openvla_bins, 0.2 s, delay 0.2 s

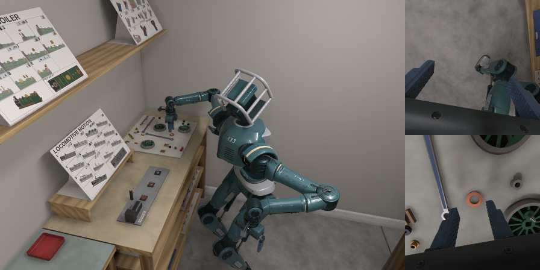R -218 -44 2000, -2 84 54, 22 -53 82, 41. L 202 468 1272, -3 84 54, -72 -39 58, 110. Base. Camera 1107, 2 -84 -54

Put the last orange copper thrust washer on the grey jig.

128 128 128 128 128 128 95 128 128 128 128 128 128 255 128 128 128
